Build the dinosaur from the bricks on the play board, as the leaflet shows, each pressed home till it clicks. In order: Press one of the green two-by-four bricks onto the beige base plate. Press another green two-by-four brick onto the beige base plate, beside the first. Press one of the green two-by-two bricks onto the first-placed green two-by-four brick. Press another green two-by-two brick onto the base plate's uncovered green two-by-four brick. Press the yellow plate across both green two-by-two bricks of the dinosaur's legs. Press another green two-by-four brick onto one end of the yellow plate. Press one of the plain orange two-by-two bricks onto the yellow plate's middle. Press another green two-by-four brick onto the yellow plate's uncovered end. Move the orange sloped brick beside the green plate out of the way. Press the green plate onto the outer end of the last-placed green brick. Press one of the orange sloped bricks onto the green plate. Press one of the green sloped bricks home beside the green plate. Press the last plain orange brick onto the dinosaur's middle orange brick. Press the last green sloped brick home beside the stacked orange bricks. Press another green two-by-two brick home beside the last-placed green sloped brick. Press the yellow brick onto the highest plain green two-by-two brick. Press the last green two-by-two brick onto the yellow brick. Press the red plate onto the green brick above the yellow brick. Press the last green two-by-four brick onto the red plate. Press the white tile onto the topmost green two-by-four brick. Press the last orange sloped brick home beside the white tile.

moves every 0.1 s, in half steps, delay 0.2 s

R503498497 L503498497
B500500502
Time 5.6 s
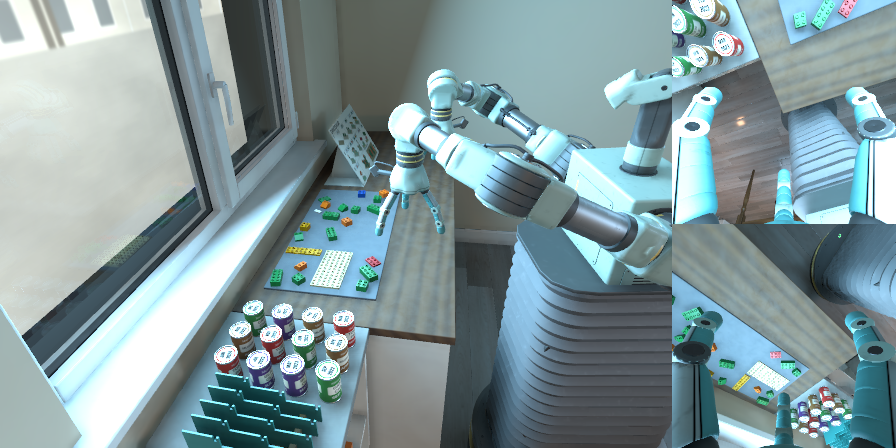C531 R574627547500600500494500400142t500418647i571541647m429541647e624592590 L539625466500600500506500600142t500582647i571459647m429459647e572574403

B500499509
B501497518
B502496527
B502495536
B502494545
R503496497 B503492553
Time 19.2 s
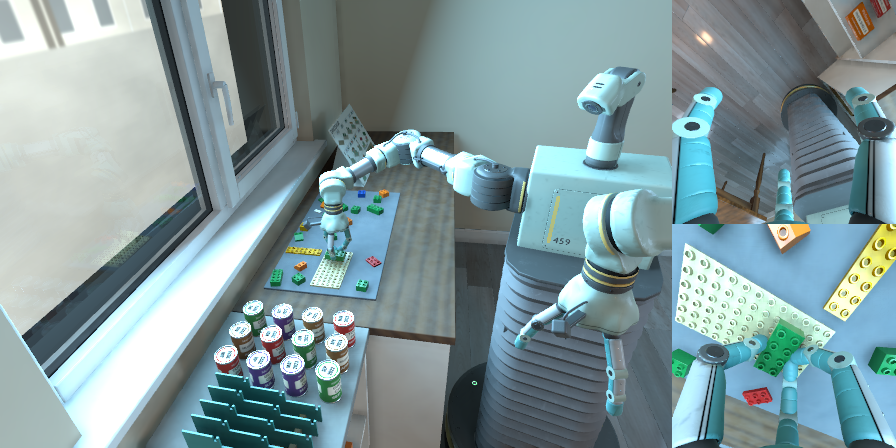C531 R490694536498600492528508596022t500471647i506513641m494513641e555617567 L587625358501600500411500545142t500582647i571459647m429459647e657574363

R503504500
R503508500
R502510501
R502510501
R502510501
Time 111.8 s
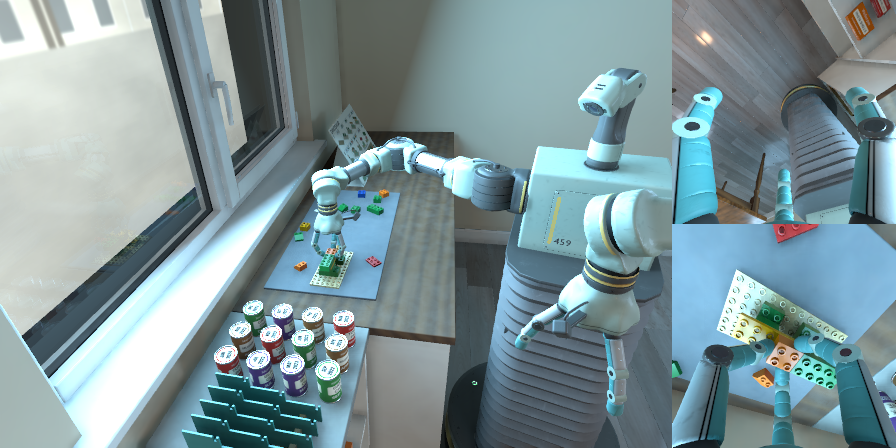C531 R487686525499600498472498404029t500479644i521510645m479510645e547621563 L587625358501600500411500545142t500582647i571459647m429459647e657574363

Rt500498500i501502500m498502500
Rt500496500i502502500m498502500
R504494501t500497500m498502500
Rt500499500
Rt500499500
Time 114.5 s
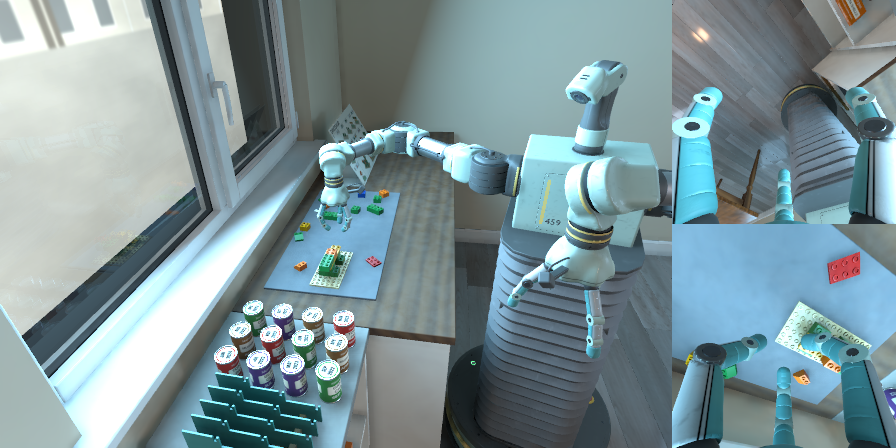C531 R494675552499600498472498404045t500469646i526515647m473515647e554616587 L593625385501600500411500545142t500582647i571459647m429459647e663574387

B429482500
B428482500
B428482500
B431483500
B435484500
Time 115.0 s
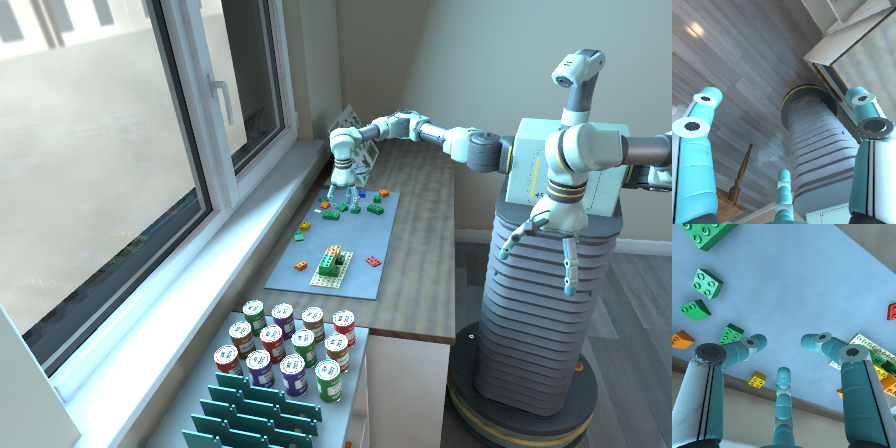C531 R502675588499600498472498404045t500469646i526515647m473515647e562616622 L602625421501600500411500545142t500582647i571459647m429459647e671574422

B440486500
B445487500
B453489500
B461490500
B471493500
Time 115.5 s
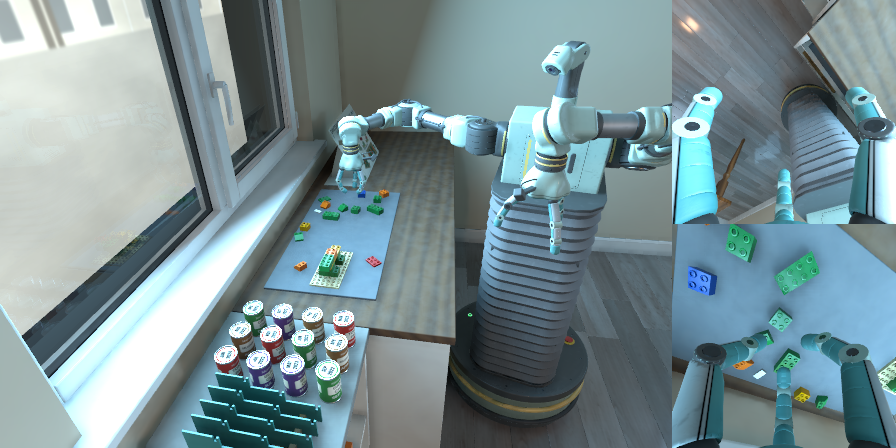C531 R509675619499600498472498404045t500469646i526515647m473515647e569616654 L609625452501600500411500545142t500582647i571459647m429459647e678574454

B480495500
B490498500
hold
hold
hold
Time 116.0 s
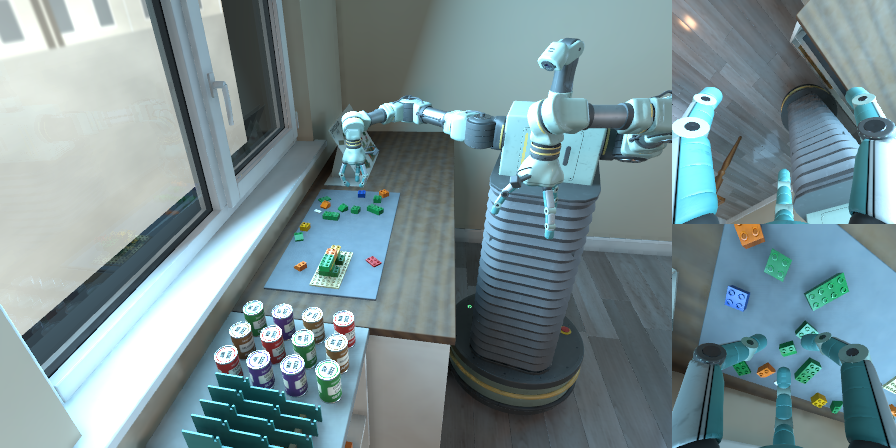C531 R512675630499600498473498404045t500469646i526515647m473515647e572616668 L612625463501600500411500545142t500582647i571459647m429459647e682574468

hold
hold
hold
hold
hold
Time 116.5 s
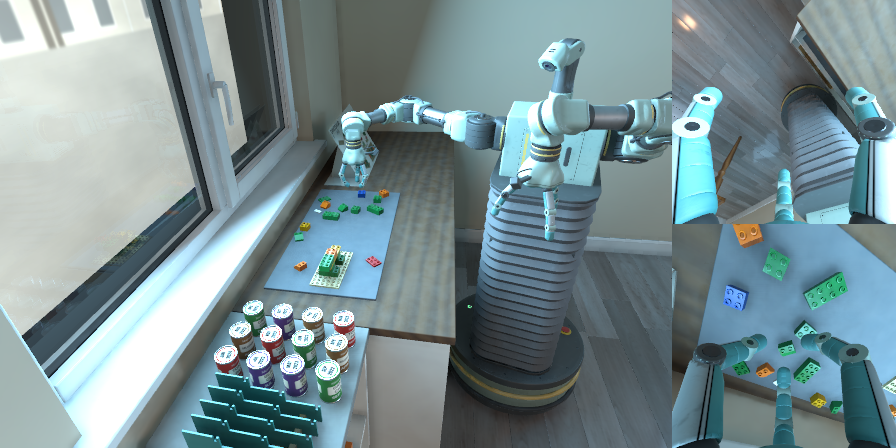C531 R512675630500600498473498404045t500469646i526515647m473515647e572616668 L612625463501600500411500545142t500582647i571459647m429459647e682574468

hold
hold
hold
R489490491
R472482477500502500500
R441482449
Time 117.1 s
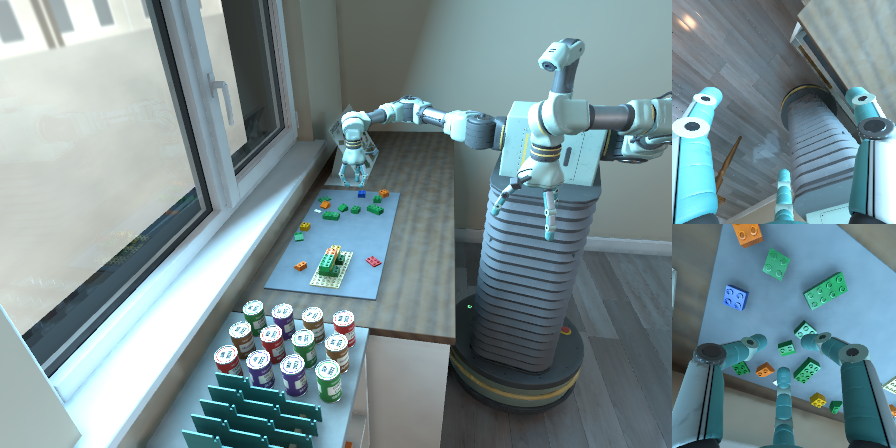C531 R512675630499600498473498404045t500469646i526515647m473515647e572616668 L612625462501600500411500545142t500582647i571459647m429459647e682574468

R411490425501504498500t500496500i504502500m496502500
R388506406503506500500t500491500i508505500m492505500
R379528398503506500500
R391558409503506500500
R413582426i502501500
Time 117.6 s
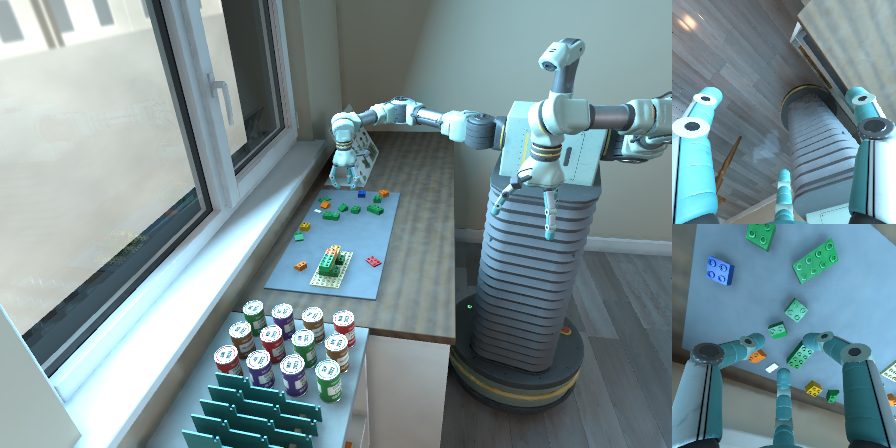C531 R501674621500600499471499404053t500465646i530517647m470517647e560615659 L612625462501600500411500545142t500582647i571459647m429459647e682574468

R446582453
R471568476500502503500e469520456
R489542491
hold
hold
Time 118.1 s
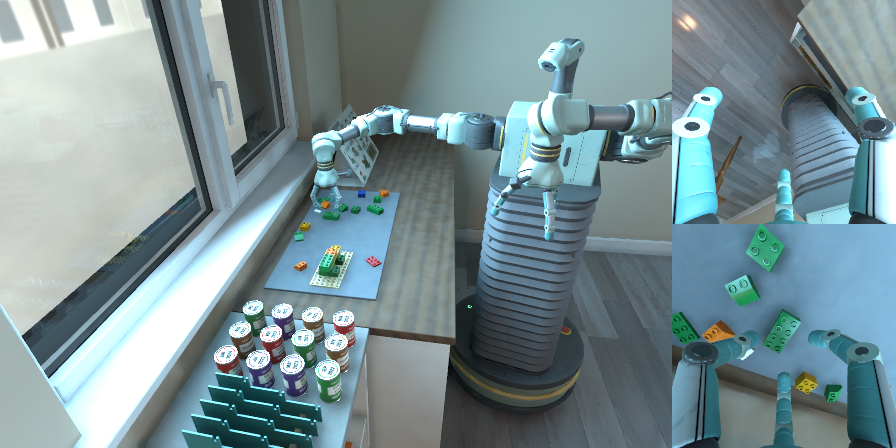C531 R485687607501600500468501405064t500460646i534520647m465520647e545617642 L611625462501600500411500545142t500582647i571459647m429459647e682574468

hold
hold
hold
hold
R503510503e494490492 Le495496496
R503522503500502500500
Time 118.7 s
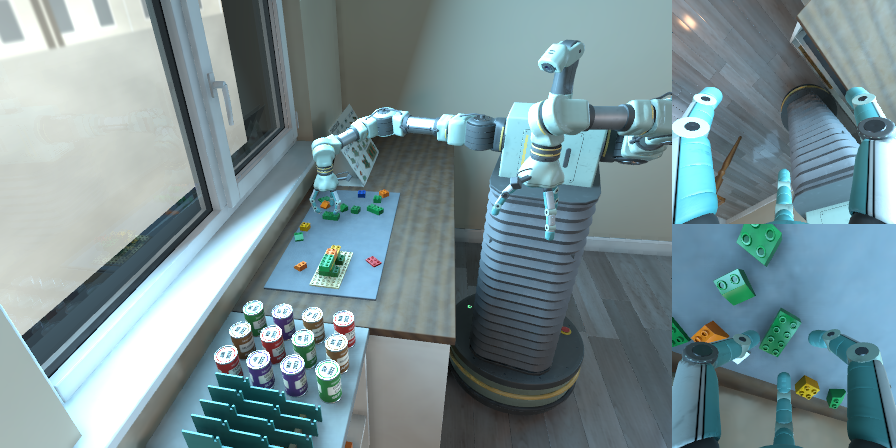C531 R484690607500600500468500405064t500460646i534520647m465520647e544619642 L612625462501600500411500545142t500582647i571459647m429459647e682574468

R503534503
R504538501
R504532501
R503524500
hold
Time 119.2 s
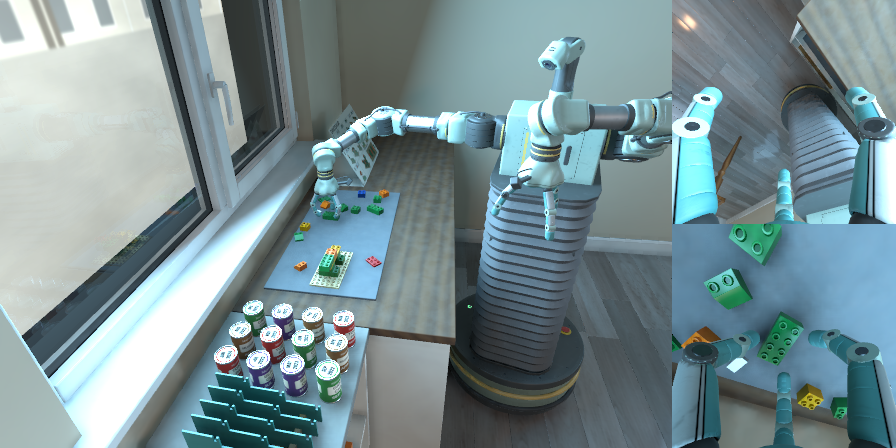C531 R484695607501600500467500406064t500460646i534520647m465520647e544618641 L612626462501600500411500545142t500582647i571459647m429459647e682574467

hold
hold
Rt500504500i496498500m504498500
Rt500512500i490494500m511494500
Rt500512500i490494500m511494500
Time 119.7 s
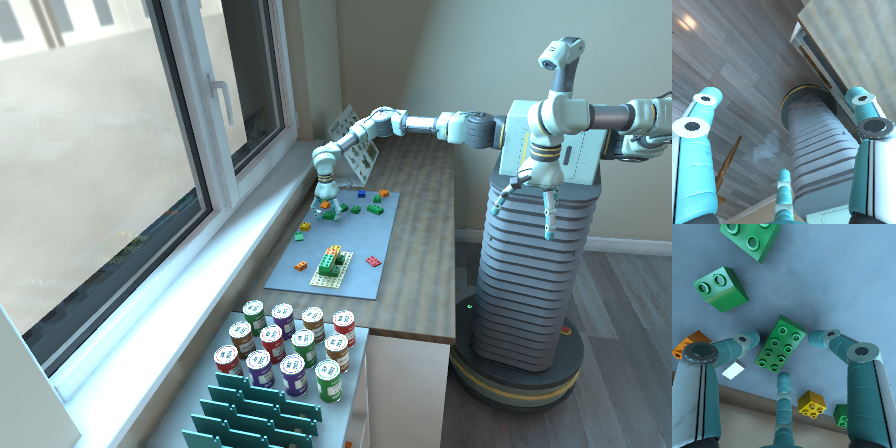C531 R484698607500600500467500406063t500460646i534520647m466520647e543618640 L612625463501600500411500545142t500582647i571459647m429459647e682574467

Rt500512500i490494500m511494500
Rt500504499i494496498m506496498
Rt500514494i484489492m516489492
Rt500523488i475483484m525483483
Rt500526487i477483485m523483484
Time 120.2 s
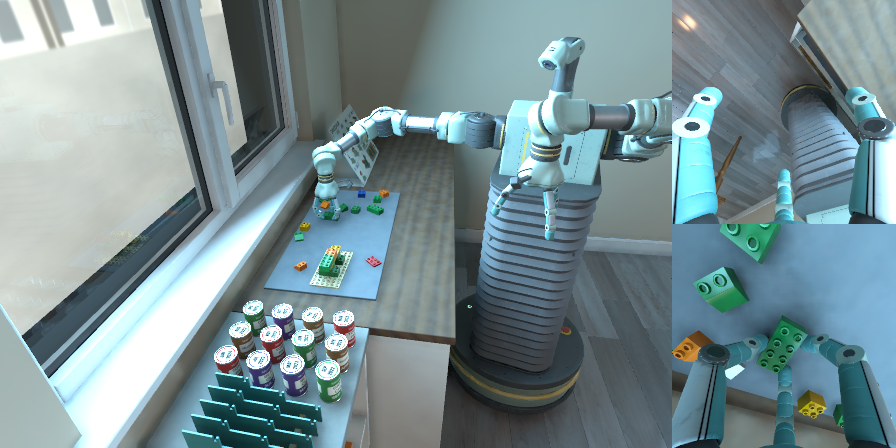C531 R484698607500600500467500406039t500471647i523515646m478515647e543618640 L612625463501600500411500545142t500582647i571459647m429459647e682574467

Rt500530485i485482489m515482489
R503496503t500529487i493482494m505481495
Rt500528487i495481494m503480495
Ri496480493
Ri487484488m513484488
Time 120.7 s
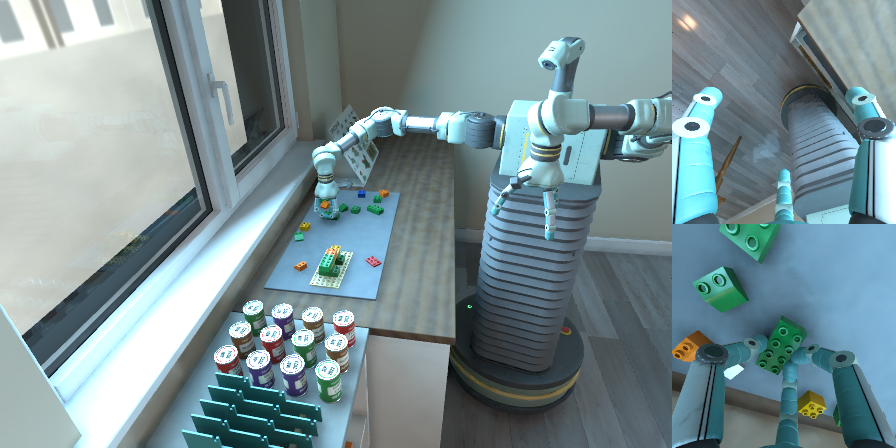C531 R484698607500600500467500406023t500471646i508513641m493513641e543618640 L612625463501600500411500545142t500582647i571459647m429459647e682574467

hold
hold
R504480485499490502500
R506460464500476503500
R511424426500452503500
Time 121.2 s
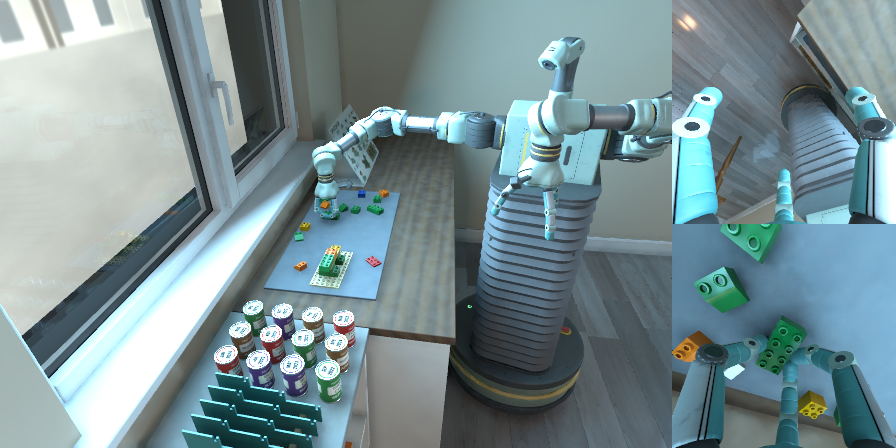C531 R484698607500600500467500406022t500471646i507513641m494513641e543618640 L612625463501600500411500545142t500582647i571459647m429459647e682574467

R515396391500430503500
R519388360503410503500
R521400342503398503500
R523430333503390503500
R523458330503388503500
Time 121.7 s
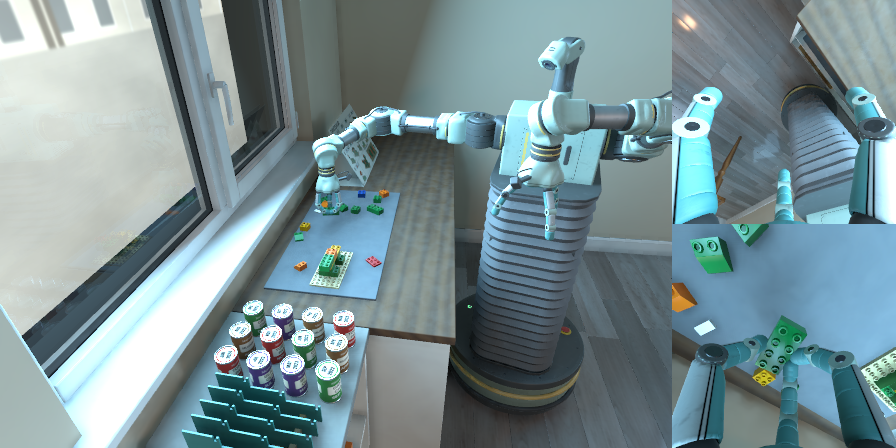C531 R486683590499600500504500400022t500471646i507513641m494513641e541616637 L612625463501600500411500545142t500582647i571459647m429459647e682574467

R523480330503388503500m511483489
R523490330503388503500
R523494330503390503500e461500367 Le493502502
R522496337503394503500e468498365
R519494360503410503500e475494382
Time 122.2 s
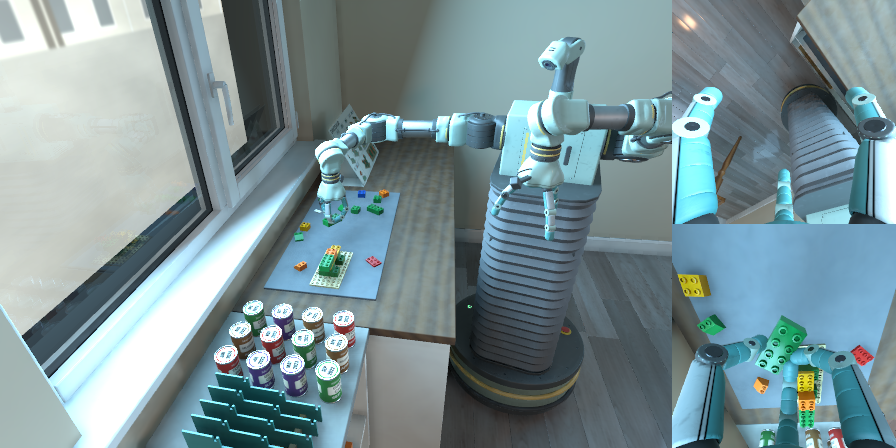C531 R490677559497600501569503427022t500471646i507513641m494513641e533616619 L612625462501600500411500545142t500582647i571459647m429459647e682574467

R516496392503428503500e483496404
R512502432502454501500e492500434
R508510465502474501500e496504461
R506510487
Ri488483489
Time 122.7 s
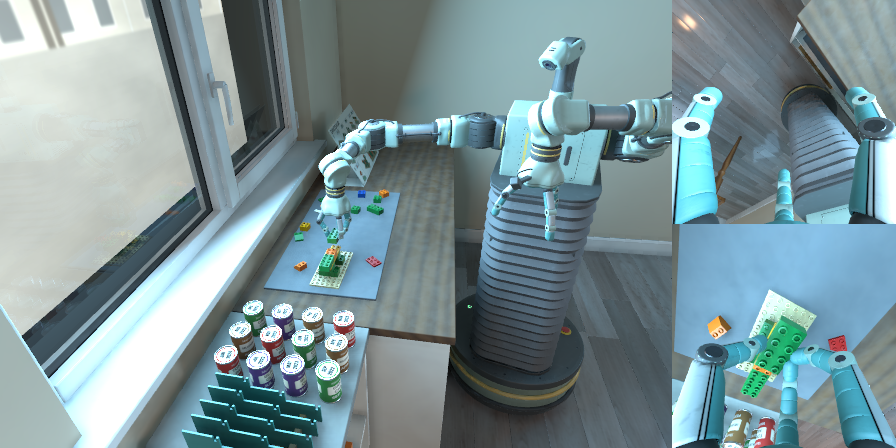C531 R492677536496600501595504471022t500471646i507513641m494513641e529616599 L612625462501600500411500545142t500582647i571459647m429459647e682574467

hold
R503498500
hold
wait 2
R503498503502502501500i489483489m510482490
R502500504503504503500
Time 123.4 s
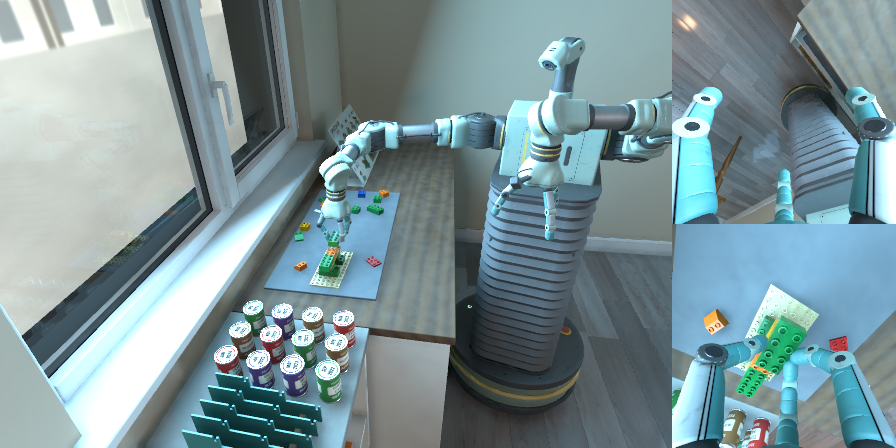C531 R493679535495600501596505473022t500471646i507513641m494513641e529616597 L612625462501600500411500545142t500582647i571459647m429459647e682574467

R502506504
R500514503503502503500
R502520501
R501524498
R501520498
R501514498
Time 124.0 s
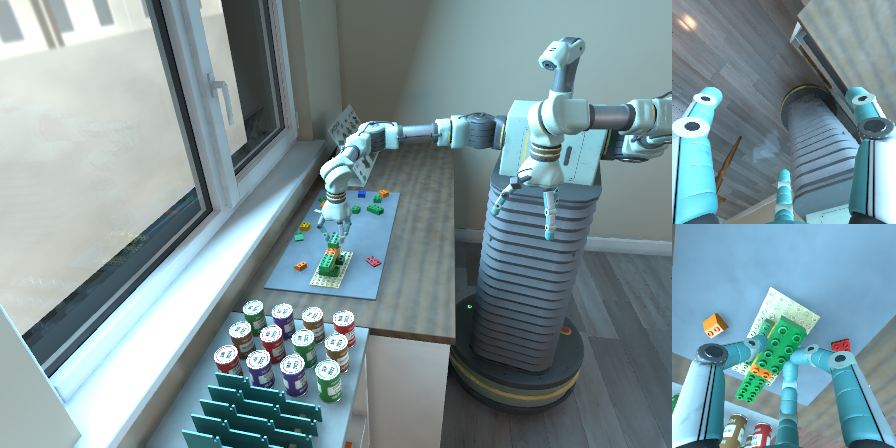C531 R492681535494600503596506472022t500471646i507513641m494513641e529617596 L612625462501600500411500545142t500582647i571459647m429459647e682574467

R503510500
R503508500
R503510500
R503510500
R502512501
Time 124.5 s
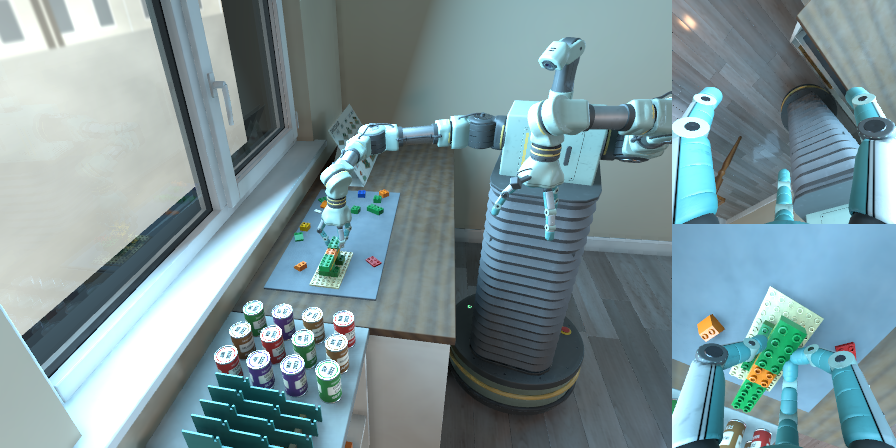C531 R492685535494600503596507472022t500471646i507513641m494513641e529618595 L612625462501600500411500545142t500582647i571459647m429459647e682574467

R502516501
R502520501
R502522501
R502524501
R503524503i488484490m511484490
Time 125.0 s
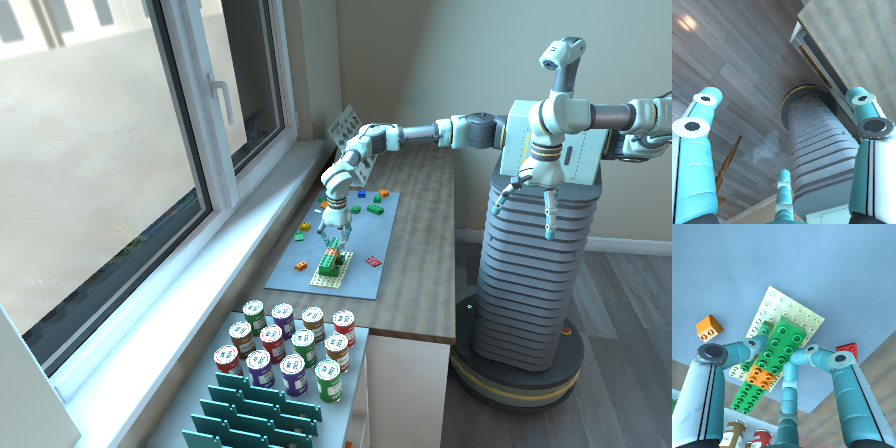C531 R492685535494600503596507472022t500471646i507512640m494512640e529619595 L612625463500600500411500545142t500582647i571459647m429459647e682574468

hold
hold
hold
R503522503
hold
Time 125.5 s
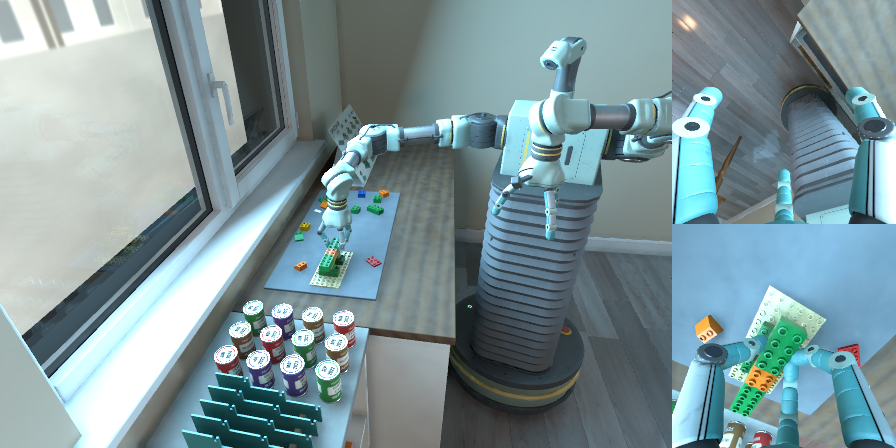C531 R492686535493600503596508471022t500471646i506513640m495513639e529619595 L612625463500600500411500545142t500582647i571459647m429459647e681574468

hold
R503512503t500515495i493492496m506493496
R503504503t500501500i499500500m501500500
R503498503t500498500i501501500m499501500
R504492501t500499500i501500500m500499500
Rt500499500i501500500m499500500
Rt500498500i502500500m498500500
Rt500492499i514505503m485505503
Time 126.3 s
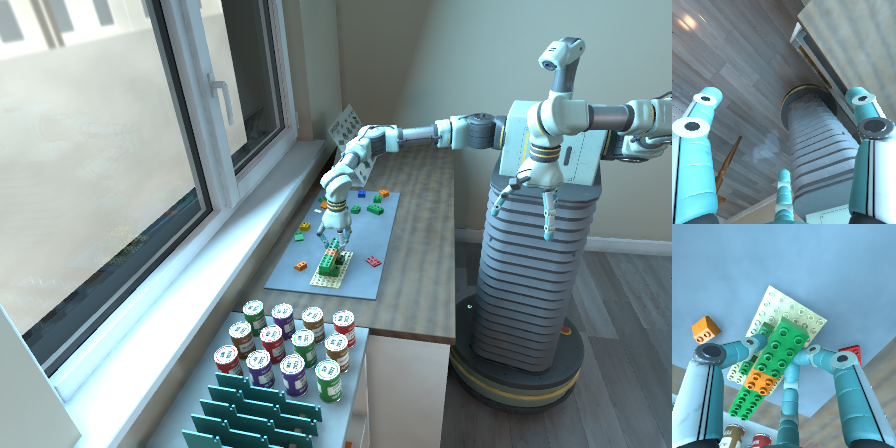C531 R492687534494600503596507472026t500469646i508514641m494514640e529619595 L611626462501600500411501545142t500582647i571459647m429459647e682574468

Rt500491500i518504505m481504505
R502496501t500495500i517503504m482503505
Rt500502500i511501502m488501503
Rt500504500i506500501
R503494503i504500501m496500501
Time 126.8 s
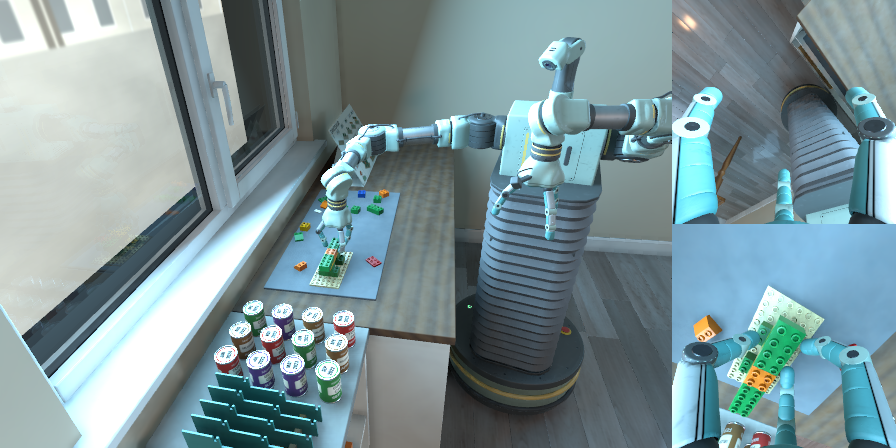C531 R492686535494600503596507472050t500460646i524518645m476518645e529619595 L612625462500600500411500545142t500582647i571459647m429459647e682574467

R504480501
R504466501
R503452500
R502450501
R502460501
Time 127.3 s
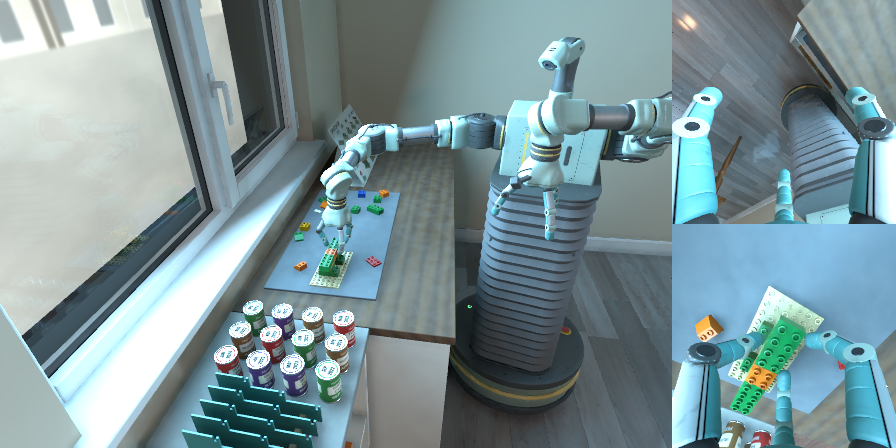C531 R492685535494600503596507472055t500464646i531518646m469518647e529618595 L612625463501600500411500545142t500582647i571459647m429459647e682574467

R503474503
hold
hold
hold
hold
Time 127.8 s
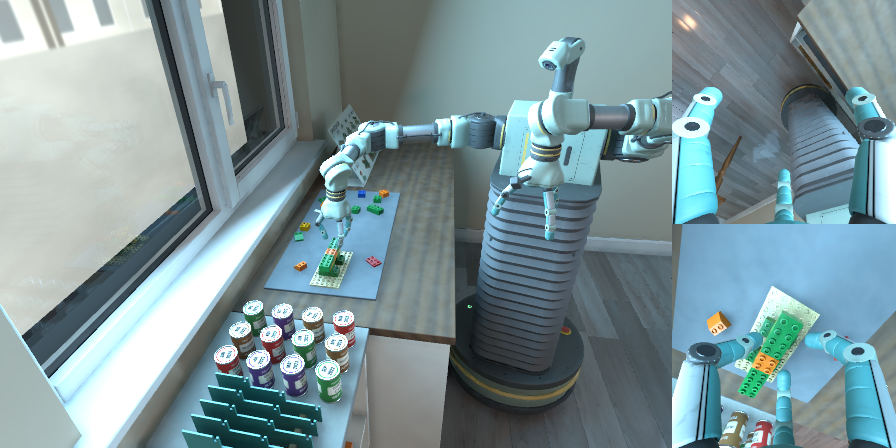C531 R492678535494600503596507472055t500464646i531518646m469518647e529616596 L612625462501600500411500545142t500582647i571459647m429459647e682574467

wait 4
Rt500498501i502502501m498501501
Rt500486503i512507503m488507503
Rt500474504i526515503m474515503
Rt500463501i534519500m466519500
Rt500471498i528516497m472516497
Rt500483496
Rt500490497
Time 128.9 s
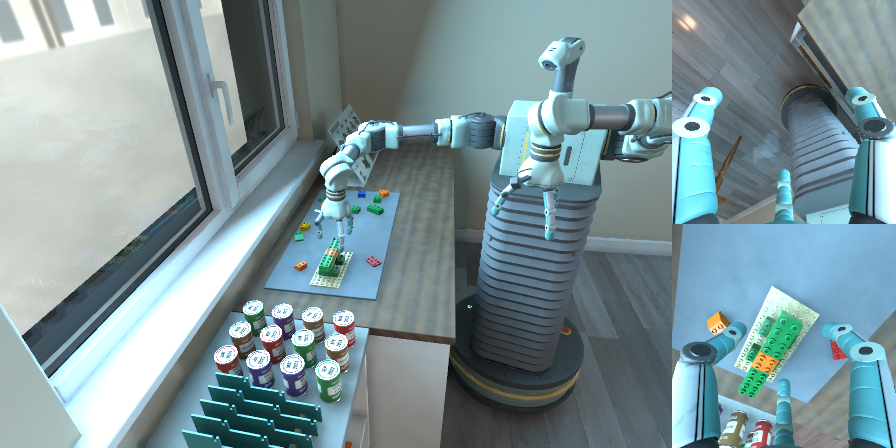C531 R492678535494600503596507472111t500437651i555532650m445532651e529616596 L612625462501600500411500545142t500582647i571459647m429459647e682574467

hold
Rt500498499
Rt500514500i493496500m507496500
Rt500513500i490494500m510494499
Rt500511499i491495499m509495499
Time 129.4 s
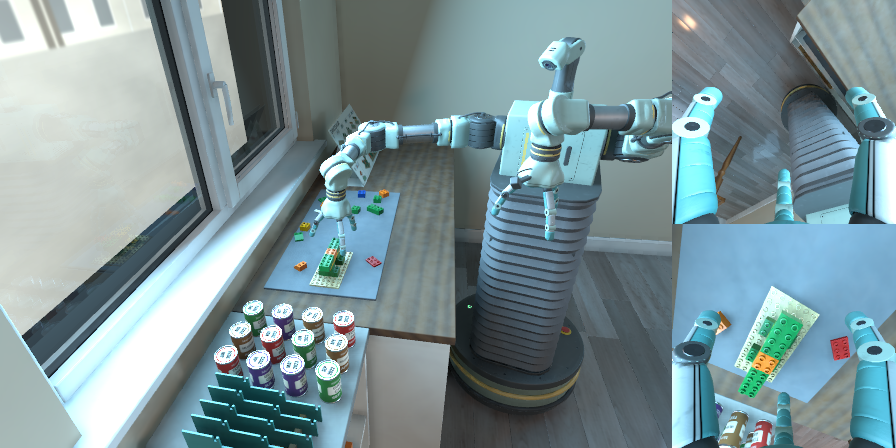C531 R492678535494600503596507472142t500416647i571541647m429541647e529616596 L612625462501600500411500545142t500582647i571459647m429459647e682574467

Rt500507500i491495499m508496499
Rt500506500i491495500m510495500
Rt500505500i490494500m510494500
Rt500505500i490494500m510494500
Rt500507500i490494500m510494500
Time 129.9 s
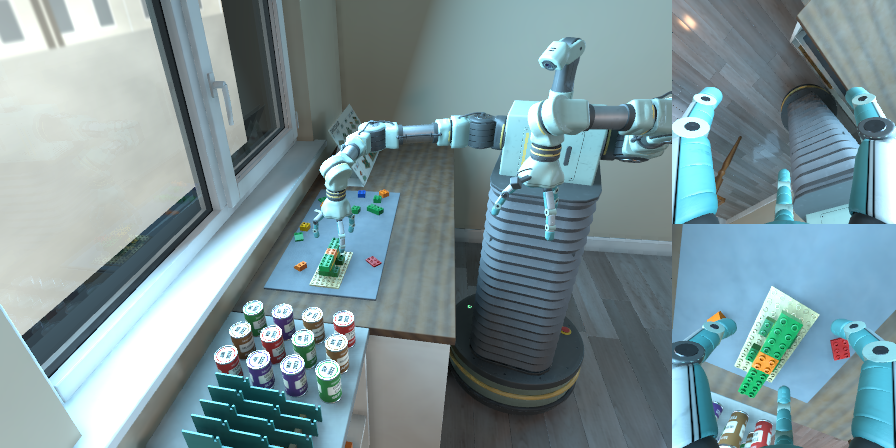C531 R492678535494600503596507472114t500435647i556532647m444532647e529616596 L612625462501600500411500545142t500582647i571459647m429459647e682574467

Rt500508500i490494500m510494500
Rt500508500i490494497m510494497
Rt500508500i490494493m510494493
Rt500508500i489494489m511494489
Rt500509499i495497494m505497494
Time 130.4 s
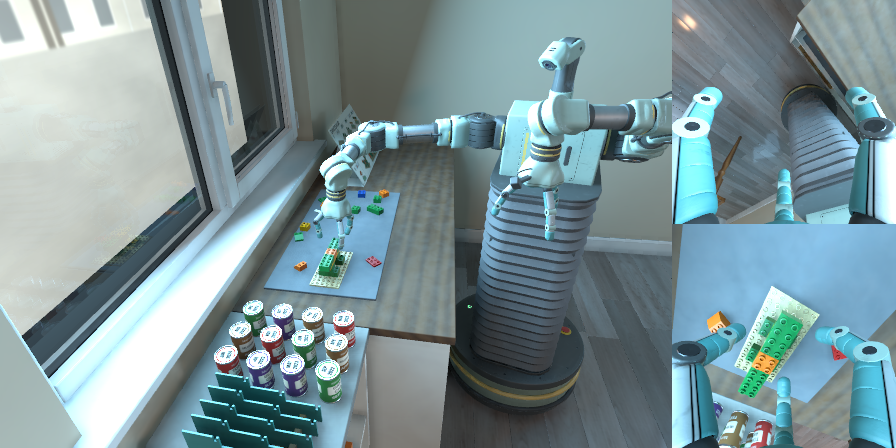C531 R492678535494600503596507472082t500445647i540523646m460523646e529616596 L612625462501600500411500545142t500582647i571459647m429459647e682574467

Rt500512493i496498494m504498494
Rt500512490i497499496m503498496
Rt500510488i498499496m502499496
Rt500509496i494496497m506497497
Rt500498501i500500499m500500499
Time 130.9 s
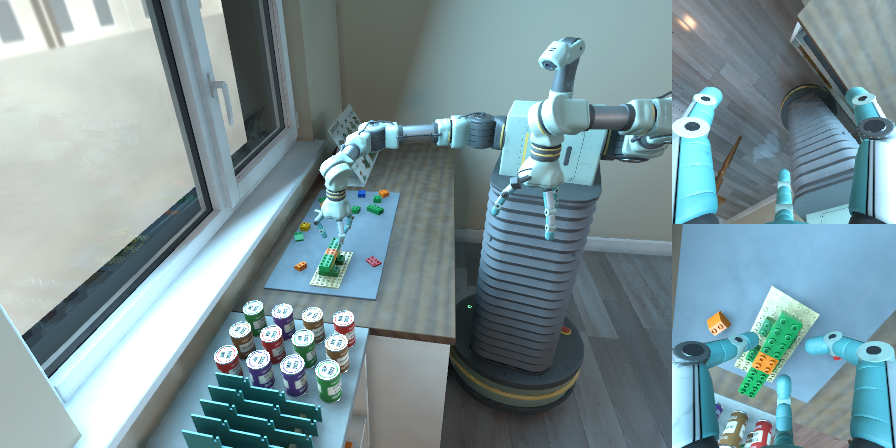C531 R492678535494600503596507472053t500462640i529517634m471516634e529616596 L612625462501600500411500545142t500582647i571459647m429459647e682574467

Rt500499499
Rt500502498i498499499m502498499
Rt500502496i501501500m499501500
hold
Ri502501501
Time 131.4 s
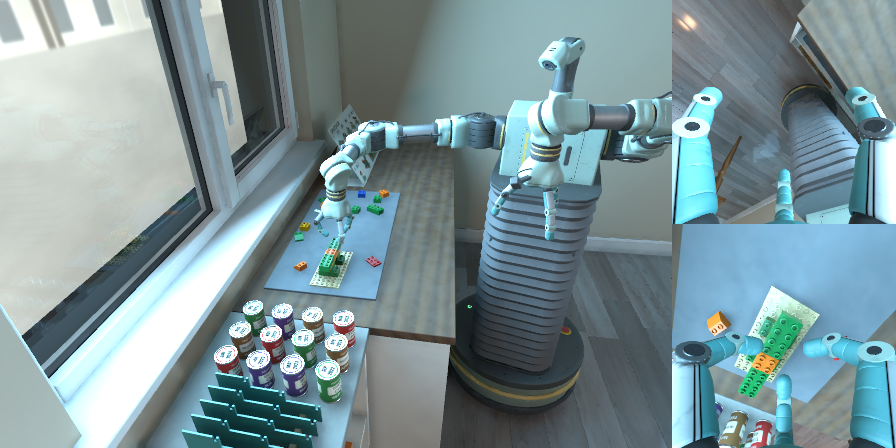C531 R492678535494600503596507472045t500468634i526515632m474515632e529616596 L612625462501600500411500545142t500582647i571459647m429459647e682574467

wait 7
R503490505500502500500
R502478510500506500500
R501456527499516502500
R497428552497530500500
R493412582496548502500
R490412613494564501500
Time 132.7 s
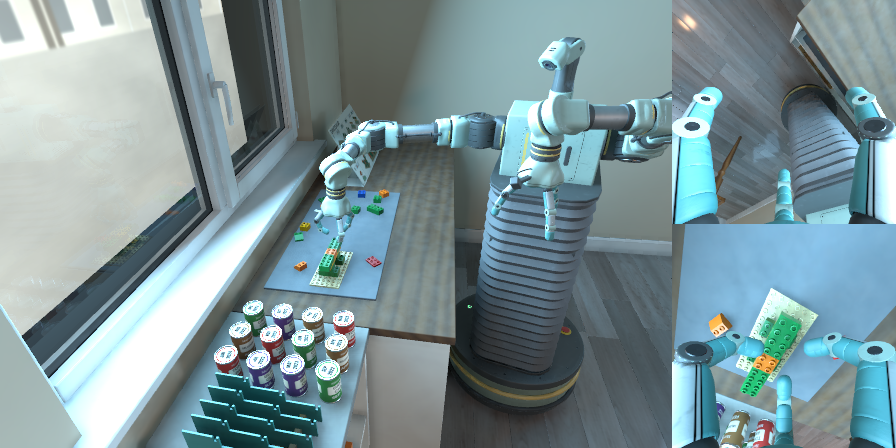C531 R492676536494600503595507470048t500468632i528516633m473516632e529615597 L612625462501600500411500545142t500582647i571459647m429459647e682574467

R489430633494576501500
R488454645494584498500
R487476649494586498500
R485488651496588499500
R485494651496588499500
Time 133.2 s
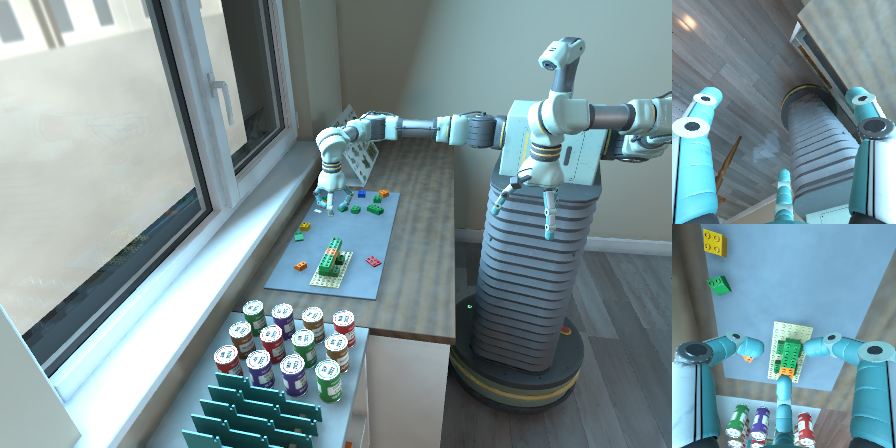C531 R490663555495600502576505435048t500468632i528516633m473516632e531613613 L612625463501600500411500545142t500582647i571459647m429459647e682574467

R485496651497588497500
R485496651497588497500
R485496651497588497500
R485496651498588499500e535518562 Le493502502
R485498651498588499500
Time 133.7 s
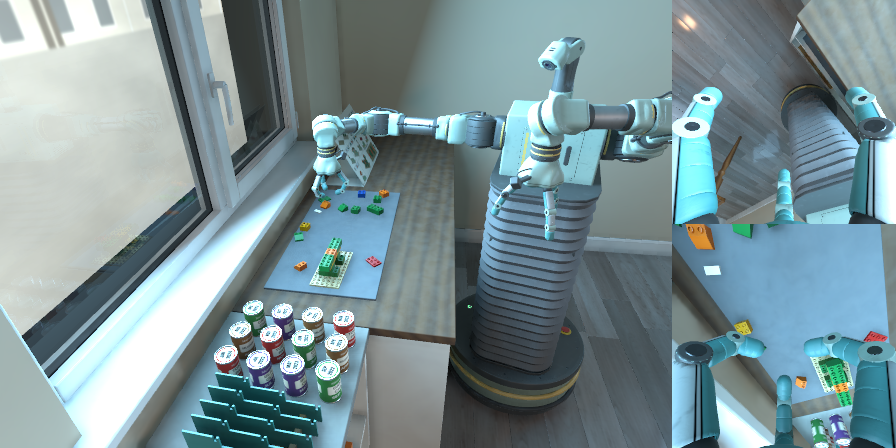C531 R486661583497600501529502404048t500468632i528516633m473516632e538616631 L612625463501600500411500545142t500582647i571459647m429459647e682574467

R488498650498588499500
R488500650498588499500e531496544 Le493502502
R488504645498584499500
R487516636498580499500
R490538613498566499500
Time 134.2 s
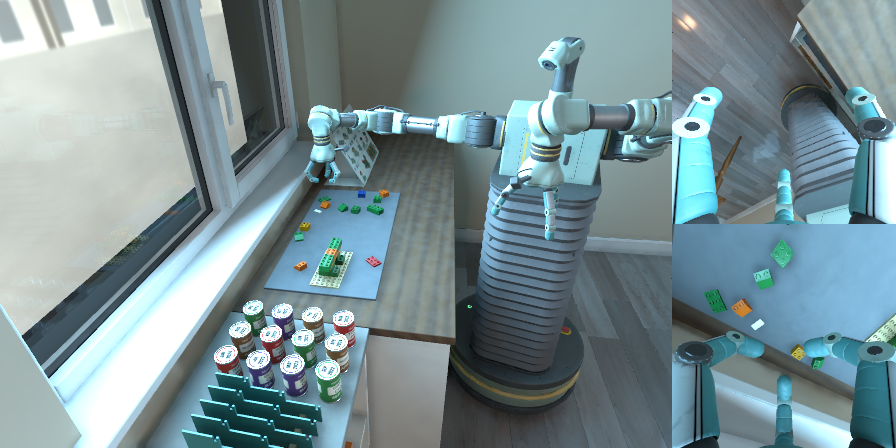C531 R483662611499600500473500404048t500468632i528516633m473516632e545618642 L612625463501600500411500545142t500582647i571459647m429459647e682574467

R493566585500548500500
R497590554500530500500
R500608528500516500500
R501614511e501546496
R503612505
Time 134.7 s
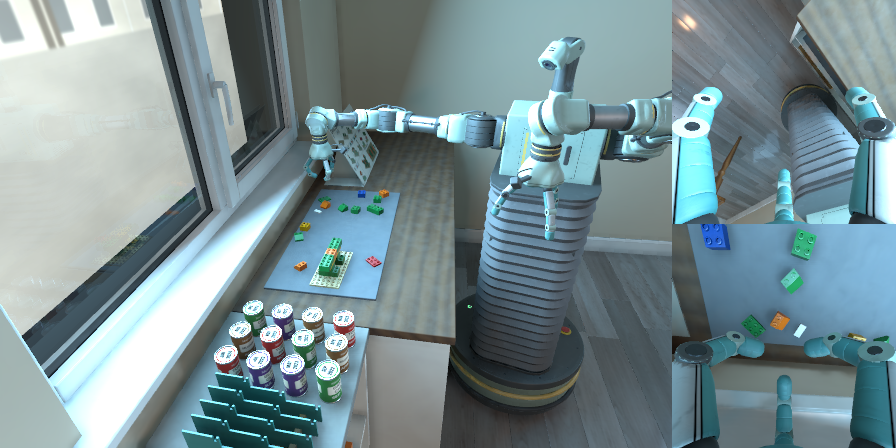C531 R480670632500600500436500423048t500468632i528516633m473516632e549619647 L612625463501600500411500545142t500582647i571459647m429459647e682574467

R504596501
R503572500
R503546500
hold
hold
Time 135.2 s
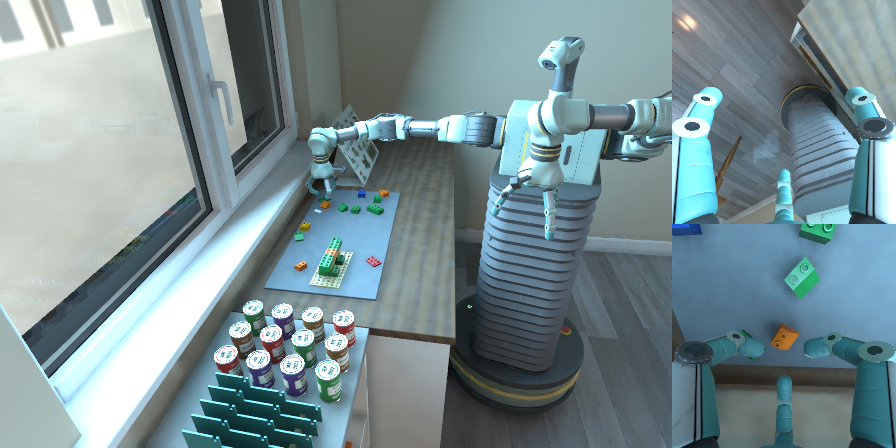C531 R480690633501600500434500425048t500468632i528516633m473516632e549627647 L612625463501600500411500545142t500582647i571459647m429459647e682574467

R504500501
hold
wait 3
R504508501
R504520501500502500500
R504532501
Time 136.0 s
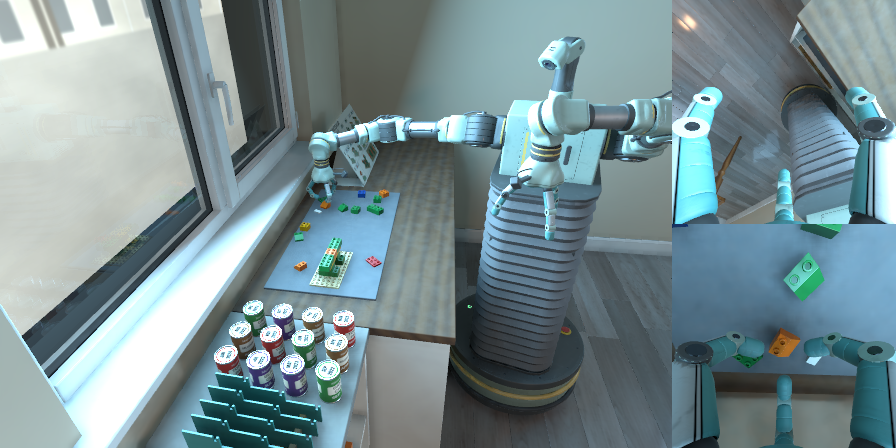C531 R480694633500600500434500425048t500468632i528516633m473516632e549628647 L612625463501600500411500545142t500582647i571459647m429459647e682574467

R504536501
R503530500
R504522501
hold
R504504501
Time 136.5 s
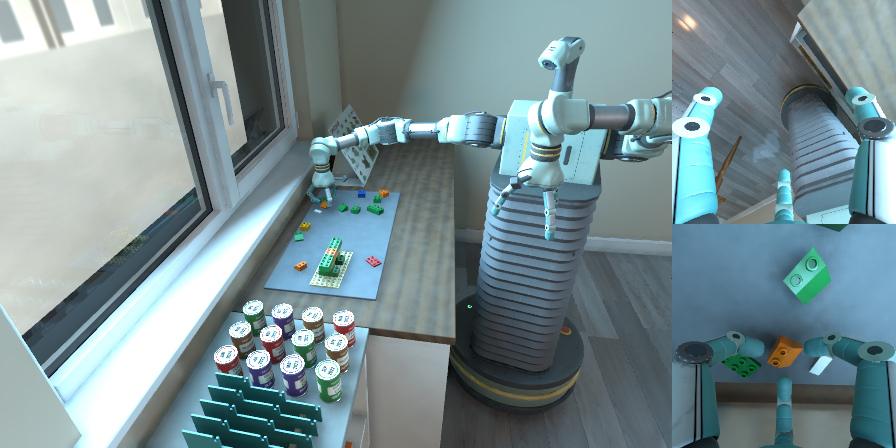C531 R480699633501600500433500426048t500468632i528516633m473516632e549630646 L612625463501600500411500545142t500582647i571459647m429459647e682574467

hold
Rt500504501i497498500m503498501
Rt500511501i490494500m510494501
Ri489494500m510494500
Rt500501499i495497499m505497499
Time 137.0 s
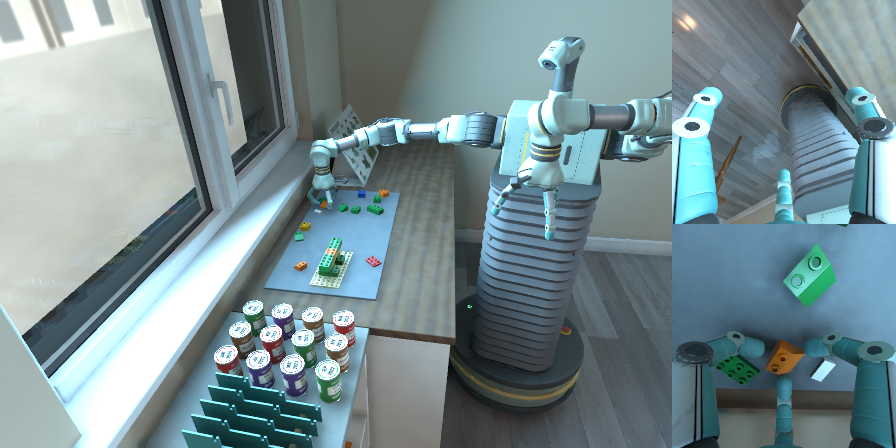C531 R480701633500600500433500426048t500468632i528516633m473516632e549630646 L612625463501600500411500545142t500582647i571459647m429459647e682574467

Rt500501498i497499497m503499497
Rt500504497i493497494m508496494
Rt500508496i488495492m512494492
hold
hold
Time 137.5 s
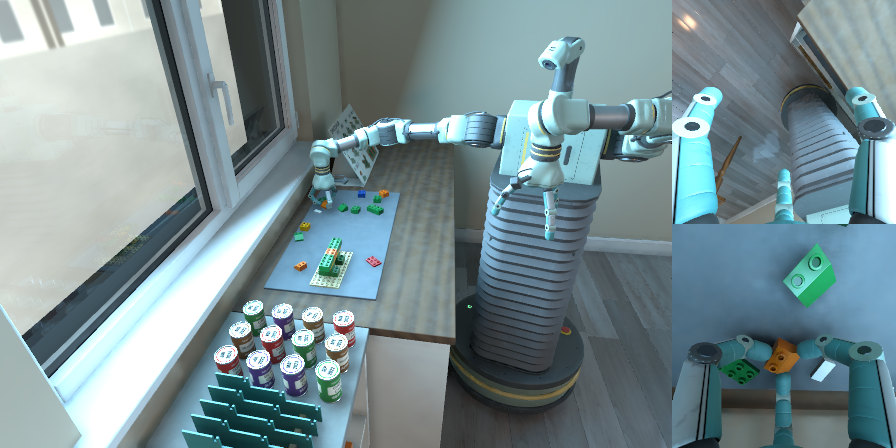C531 R480701633500600500433500426032t500478631i522511632m478511633e549630646 L612625462501600500411500545142t500582647i571459647m429459647e682574467

Rt500504498m513496493
hold
hold
R507478482
R513460456t500503499m513497493e496494499
R521452411e495492496
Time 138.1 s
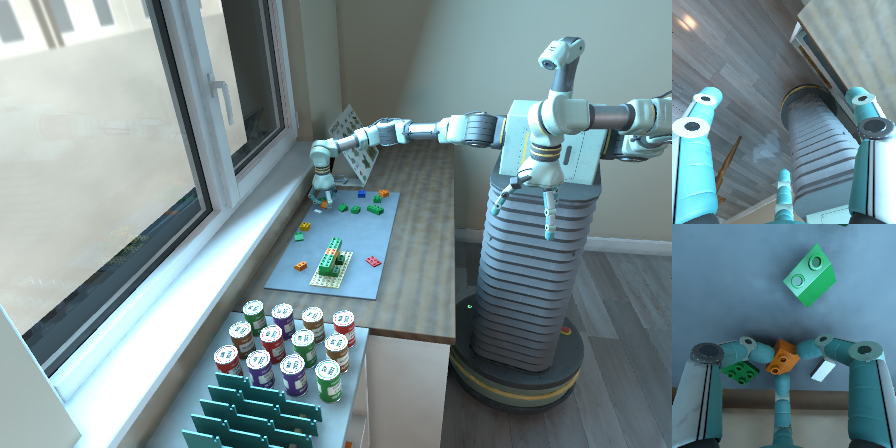C531 R480701633500600500433500426030t500480630i522511632m478510632e549630646 L612625463501600500411500545142t500582647i571459647m429459647e682574467

R529456373e489496486
R530472362i487496493
R529490373
R521512411m514498493
R513528449
